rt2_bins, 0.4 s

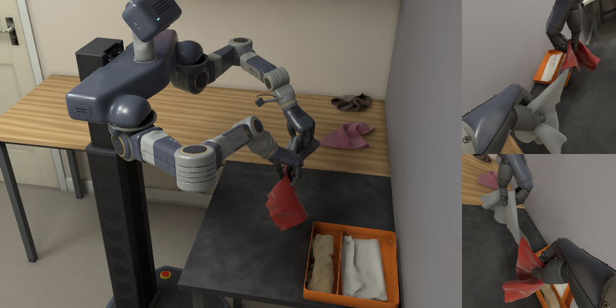R 465 -13 210, 7 -1 -100, 82 58 6, 0, tips 15 40 125, 22 53 126, 5 50 126, -12 47 122, -28 49 110. L 467 185 210, 7 0 -100, -82 58 -6, 0, tips 15 -42 124, 21 -54 127, 5 -50 126, -12 -47 122, -28 -49 109. Base. Camera 689 -1295 1129, -25 81 -54, 96 29 -1

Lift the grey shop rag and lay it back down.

0 128 126 128 128 128 128 255 128 128 128 128 128 128 128 128 128 128 128 128 128 128 128 128 130 128 128 128 128 255 128 128 128 128 128 128 128 128 128 128 128 128 128 128 128 128 128 128
